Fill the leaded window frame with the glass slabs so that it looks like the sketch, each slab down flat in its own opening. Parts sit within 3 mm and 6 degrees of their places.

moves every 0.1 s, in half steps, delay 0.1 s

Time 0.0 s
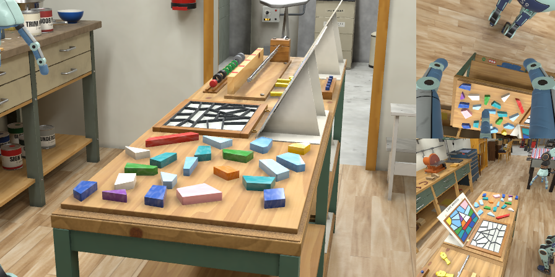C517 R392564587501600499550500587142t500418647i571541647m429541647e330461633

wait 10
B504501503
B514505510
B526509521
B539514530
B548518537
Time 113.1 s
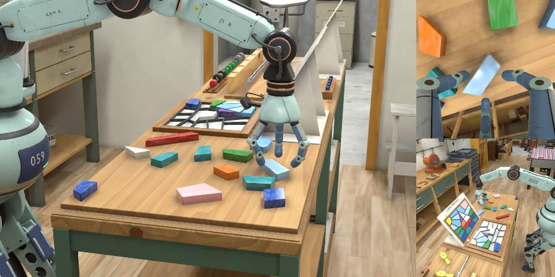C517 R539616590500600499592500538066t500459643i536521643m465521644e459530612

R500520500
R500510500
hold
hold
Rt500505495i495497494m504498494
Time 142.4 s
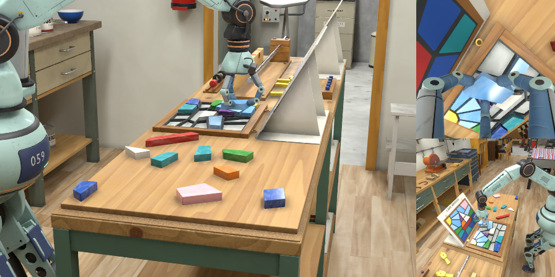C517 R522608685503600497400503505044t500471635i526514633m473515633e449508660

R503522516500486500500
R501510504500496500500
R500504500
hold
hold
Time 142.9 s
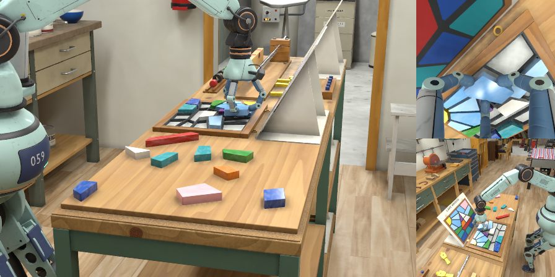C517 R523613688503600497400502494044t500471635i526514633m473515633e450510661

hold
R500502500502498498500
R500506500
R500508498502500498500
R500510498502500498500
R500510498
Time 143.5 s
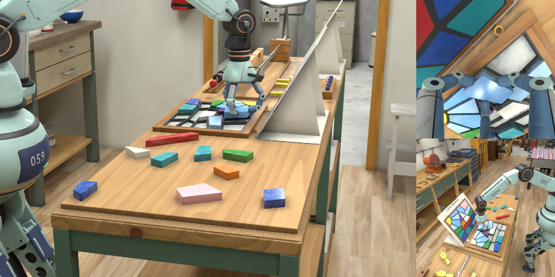C517 R523614688505600498400505493044t500471635i526514633m473515633e450510661

R500512500t500512493i484494493
R500510500
R500508500
R500508500
R500508500
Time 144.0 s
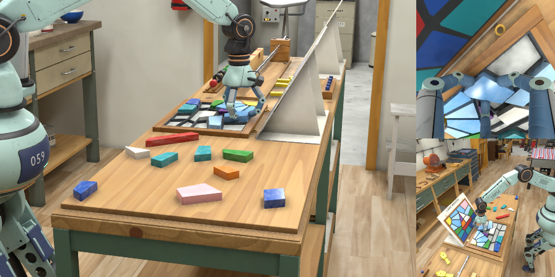C517 R523617688505600498400505493043t500471634i526515634m473515633e451511661

R500508500
R500506500
hold
hold
Rt500507496i491497496m510495496
R500500500t500501500i499500500m501499500
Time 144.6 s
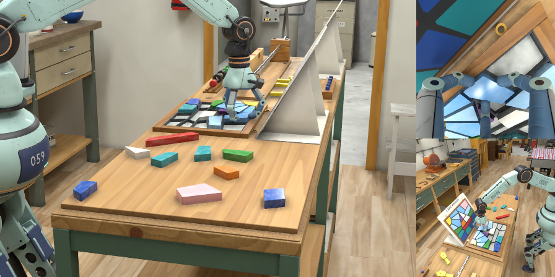C517 R523618688505600498400504493044t500471634i526515634m473515633e451512661

R500496500t500498500i502501500m499501500
R500492500t500496500i504502500m497502502
R500486500t500494500i504502502m496503504
R500482500t500496501
R500478500t500499500i501501501m500501500
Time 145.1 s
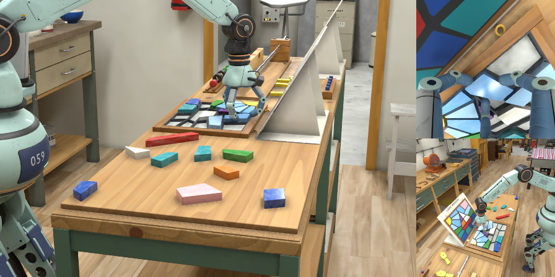C517 R523616688505600498400505493054t500465635i530517635m469518637e450511661

R500478500m502499498
R500484500
R500492500i499500500
R500496500
hold
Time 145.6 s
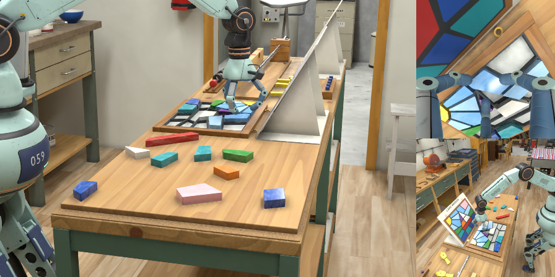C517 R523612688505600498400505493052t500466634i530517635m471517635e449509661

hold
hold
R494500479500506500500t500496507i507504510m493504510
R489500453500512500500t500492510
R481498424502522500500i506503507
R474500401502530500500
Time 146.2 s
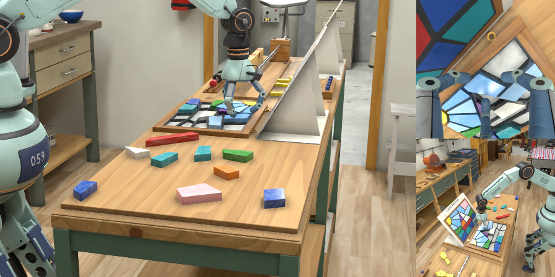C517 R521612681505600498400505499066t500460642i536521644m464521644e448504656

R474498387502536500500
R475496383502542500500
R474496381500544502500
R476498378500546502500
R475498376500550502500
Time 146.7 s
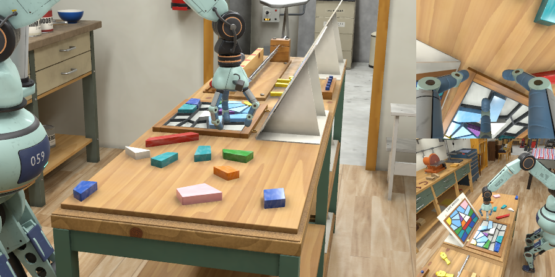C517 R514612650504600499407504536068t500458645i537521645m464521645e444495639

R477496376500550502500
R477496376500550502500
R478498378500550502500
R475498376500552502500
R476498378500550502500
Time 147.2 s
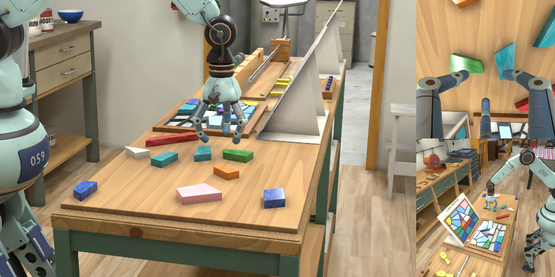C517 R507611616503600499434502575068t500458645i537521645m464521645e441492623

R478498380500550502500
R478500378500550500500
R478500378500546500500
R478500378500544502500
R477500382498542502500
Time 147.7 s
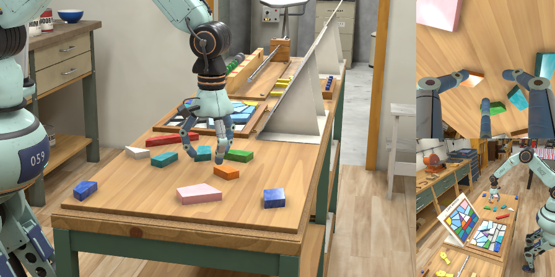C517 R501611582502600500475500597068t500458645i537521645m464521645e438495607

R478500388498536500500
R481502406498528500500
R485502425498522500500
R493504453500514500500
R497502474
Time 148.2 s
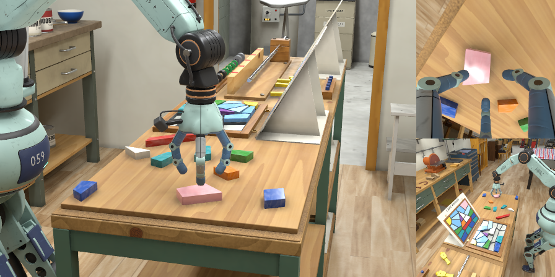C517 R496611556501600500503500600068t500458645i537521645m464521645e437500596

R498502488498502500500
hold
R500500498
hold
hold
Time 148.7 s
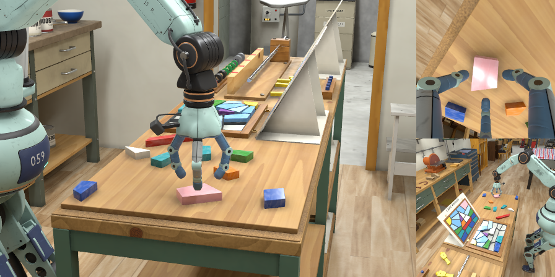C517 R496611554501600499505501600068t500458645i537521645m464521645e436501595

hold
R500512500
R500526500
R500530500
R500528500
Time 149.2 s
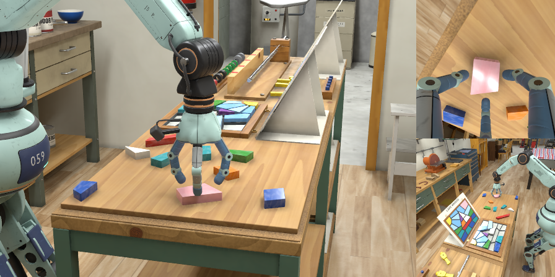C517 R496615554501600499505501600068t500458645i537521645m464521645e438503594

R500520500
R500510500
hold
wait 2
Rt500505494i496497494m504497494
hold
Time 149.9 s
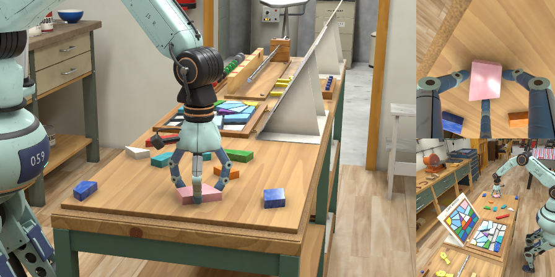C517 R496618554501600499505501600068t500458644i537521644m464521645e439504594

Rt500504494i496498494m503498494
Rt500503497i501501501m502499496
Rt500506501i491495499m508496499
Rt500513499i482489495m516491496
Rt500518496i475485489m522487493
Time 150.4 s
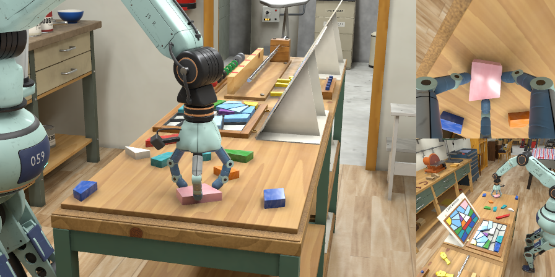C517 R496618554501600499505501600056t500464640i532519640m469518639e439504594

hold
Rt500518493i478486489
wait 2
R500482508502500502500
R503462524
R509452557500492502500
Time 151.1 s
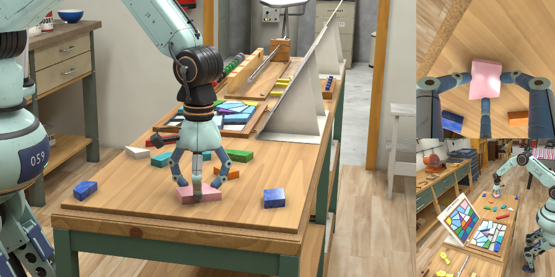C517 R496616555501600500505500600053t500464641i530519640m472516640e437502596

R516452589500480500500i480484490
R522460612500474500500t500516493i480486488m519489488
R522476620500472500500t500507494i489494488m511494487
R522484622500470500500t500487500i501502502m498501501
R513490577500480500500t500486500i501501505m499501505
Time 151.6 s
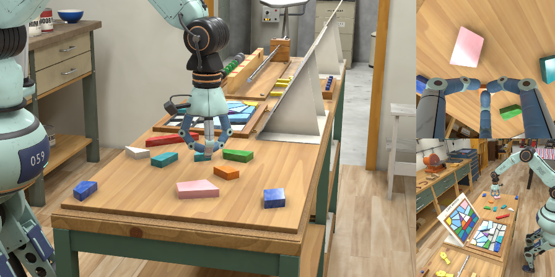C517 R500606582501600499485501599006t500483631i507504625m493504626e436491612

R505496524t500489501
Rt500498500i499499503m502499503
R500500498500500500500i497498501m504498500
Rt500501500i496498500m504497500
R500500502t500501500i495498500m505497500
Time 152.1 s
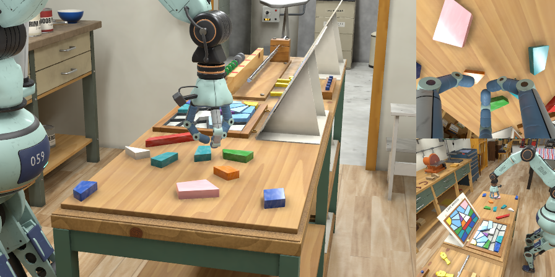C517 R502605588501600498479502598016t500471633i508504633m492505633e436491613

Ri510506501m489506501
Rt500495504i528517510m472517510
Rt500490510i529517511m471517511
Rt500488511i521512509
hold
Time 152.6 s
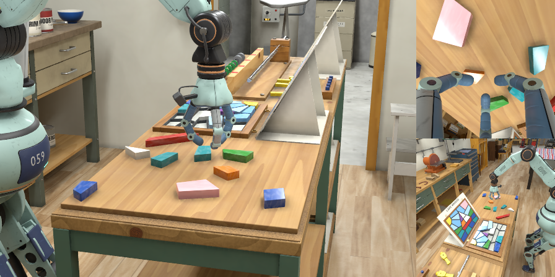C517 R502605589501600498479502598056t500464640i532518643m469518643e436491613

Rt500496503
hold
hold
hold
hold
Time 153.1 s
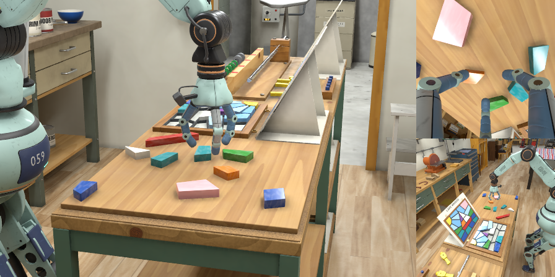C517 R502605589501600498479502598068t500458645i537521645m464521644e436491613

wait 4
R493504477500508500500
R488510449500518500500
R482518422502534500500
R477524405502544500500
R477522407500542500500
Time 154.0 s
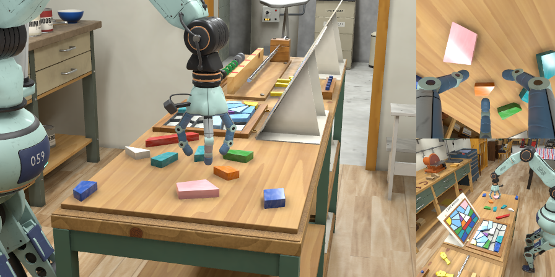C517 R498608573501600499502501600068t500458645i537521645m464521644e436494605

R480518420500534500500
R487512445500522500500
R492506469500512500500
R495504487
R499502494498502500500
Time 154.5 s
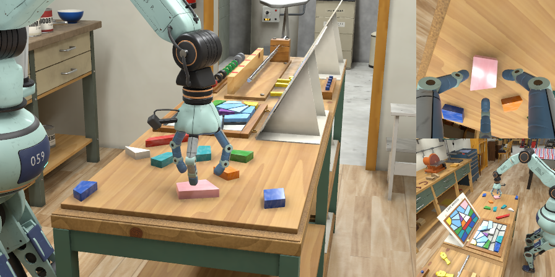C517 R495611560501600500520500598068t500458645i537521645m464521644e436498598

hold
hold
hold
R500512500
R500524500500502500500
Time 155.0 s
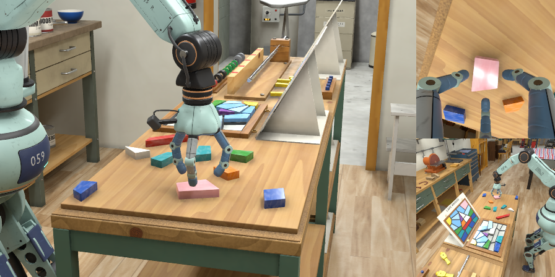C517 R495612560501600499521501598068t500458645i537521645m464521644e436499598

R502528500
R502526500
R500520502
R500510500
hold
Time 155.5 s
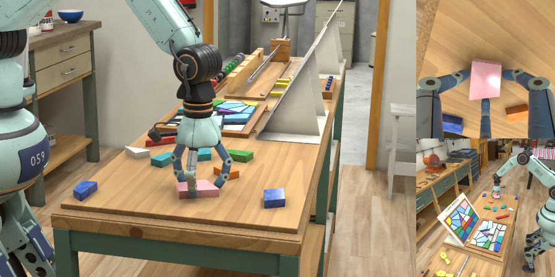C517 R495618560501600499521501598068t500458645i537521645m464521644e438502597

R500500500
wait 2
Rt500503496i496498494m504498494
Rt500504494
Rt500504494i496498494m504498494
Rt500505494i501500500m504498494
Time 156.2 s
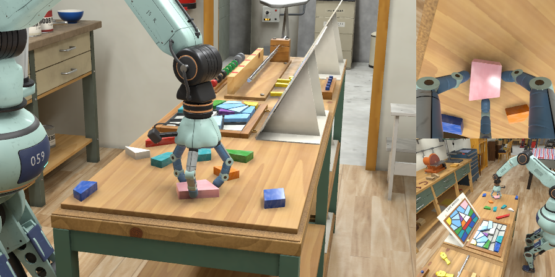C517 R495618560501600499522501598060t500461640i533519640m467519639e438502597

Rt500503499i501500502m504497494
Rt500501503i495497499m503498500
Rt500502503i492495497m504498502
Rt500504501i491495495m504498501
Rt500505498i494496496
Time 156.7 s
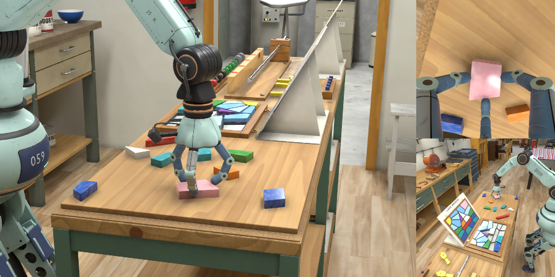C517 R495618560501600499521501598055t500463641i531519639m471517636e438502597

Ri496497497
Ri497496499m504498499
R498500500t500505498
R500486508
R502468520500496502500
R508456551500488502500t500503498i494496496m504498497
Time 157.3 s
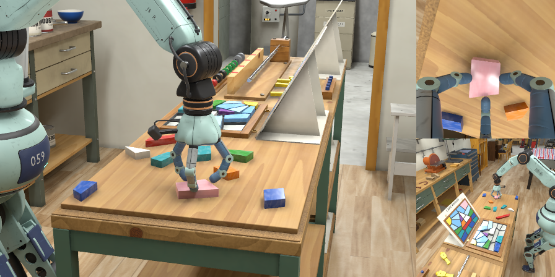C517 R495614562501600499520501598047t500467638i528516637m474515636e437499599

R515456585500478500500t500502498i495498496m504498497
R520464602500472500500t500497499i500501496m499500497
R514482569500480500500t500502495i497499498m506496499
R504496522i495497499m505497500
Rt500504497i496497500m504498500
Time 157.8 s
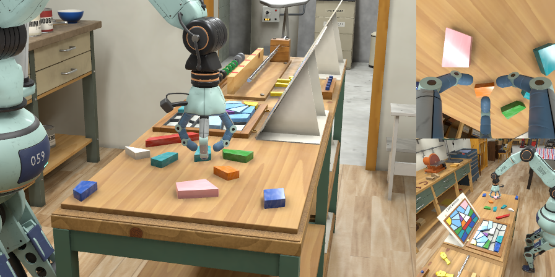C517 R498607580501600499504501600038t500469633i523513633m479512633e436492609

R500500498500500500500t500503499i496497500m505497500
Rt500505500i496498500m505497500
Rt500506500i496498500
Rt500495501i509506502m488507501
Rt500490506i519511512m479512511
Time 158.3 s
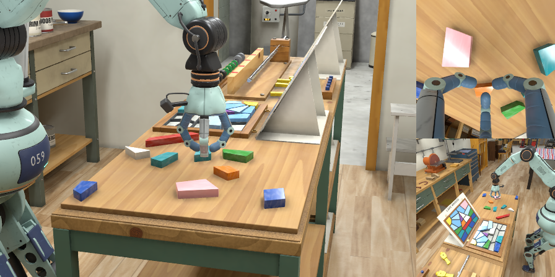C517 R498607579501600499504501600029t500474633i519511633m483510633e436492609

Rt500484512m481511511
Rt500489510i511506508
Rm496502503
Rt500497502
Rt500499500
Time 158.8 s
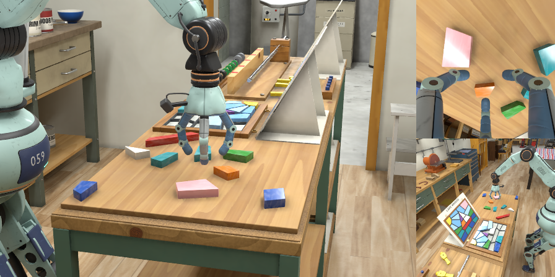C517 R498607579501600499504501600068t500459645i537521644m463521645e436492609

hold
hold
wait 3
R497504484500504500500
R493508467500508500500
R489512447500514500500
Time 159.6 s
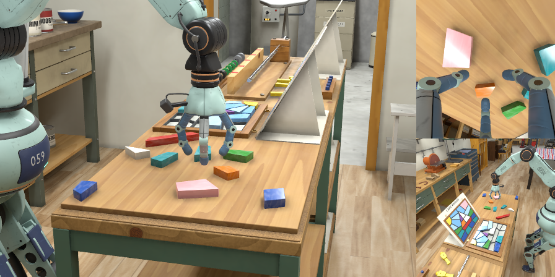C517 R498608577501600499506501600068t500458645i537521644m463521645e436493607

R487514435502520500500
R486514440502518500500
R488510449500514500500
R491508465500510500500
R496504480
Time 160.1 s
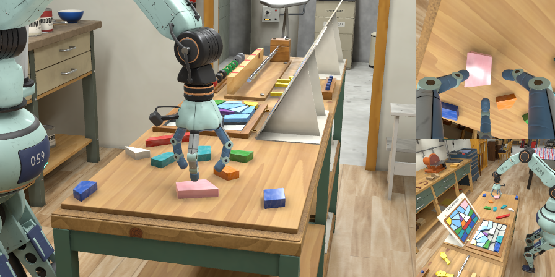C517 R495611562501600500520500598068t500458645i537521644m463521645e436497599

R498502492498502500500
R499500496
hold
hold
hold
R500512500
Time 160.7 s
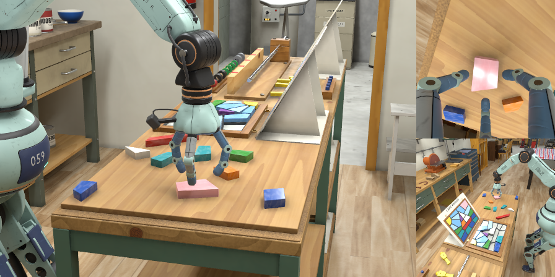C517 R494611560501600499522501598068t500458645i537521644m463521645e436498598

R500526500
R500530500
R502526500
R500520500
R500510500
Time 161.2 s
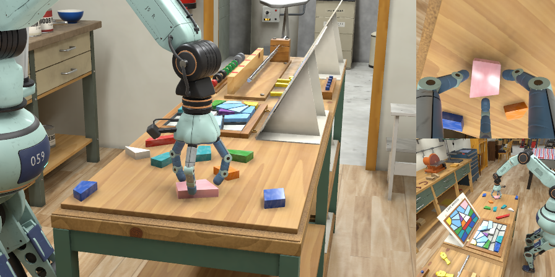C517 R495618560500600499522501598068t500458645i537521644m463521645e438501597

R500502500
hold
hold
Rt500504494i496498494m504498494
hold
Rt500504494i496498494m504498494
